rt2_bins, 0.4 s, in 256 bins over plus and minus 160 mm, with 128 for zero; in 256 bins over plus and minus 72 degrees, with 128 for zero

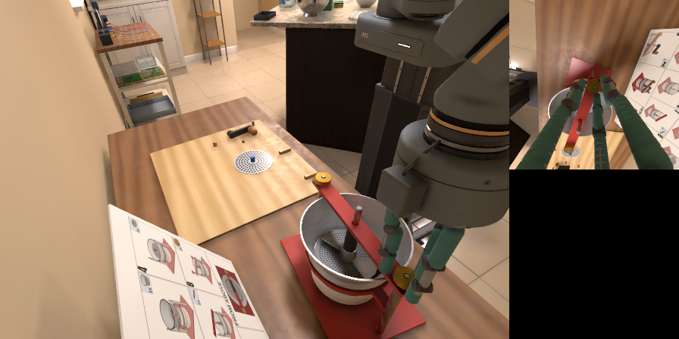R 545 493 188, 3 6 -100, 57 82 7, 36. Camera 785 587 533, -30 -71 -63, -89 44 -7

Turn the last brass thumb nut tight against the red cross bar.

0 129 128 128 123 125 211 183
